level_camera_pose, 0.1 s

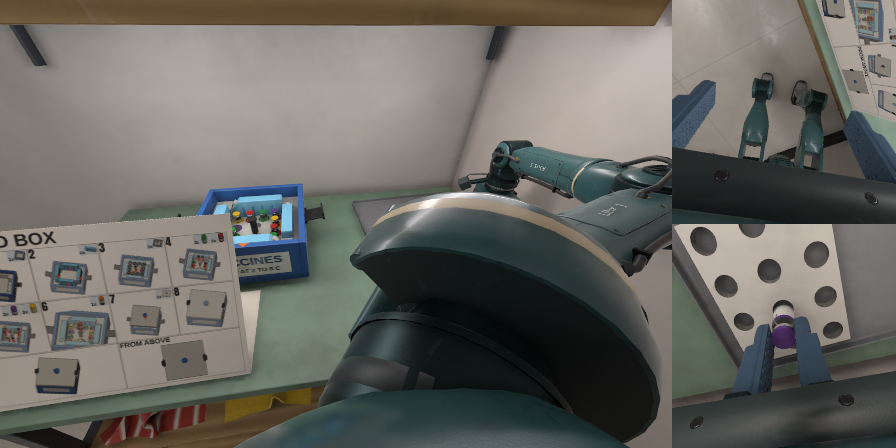R 407 429 542, 2 100 0, -10 0 100, 19. L -431 119 51, 0 100 0, 51 0 86, 110. Base. Head -59 38. Camera 1308, 0 61 79, 100 0 0
R602607386502600500490500600019 L392530263500600500551500586110 B500500500 E500500

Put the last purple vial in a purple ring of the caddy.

R596600386502600500490500600011
